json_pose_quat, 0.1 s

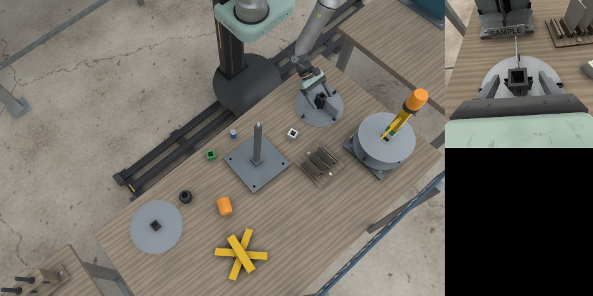R 550 -48 754, 78 -2 -62, -3 -100 0, 82. Base. Camera 959 -832 2178, -34 21 -92, 64 76 -7
{"arm": {"position": [0.550, -0.048, 0.754], "rotation": [0.006, 0.900, -0.016, 0.436], "gripper": 0.082}, "base": [0.000, 0.000, 0.000]}

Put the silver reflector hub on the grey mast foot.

{"arm": {"position": [0.550, -0.048, 0.751]}}
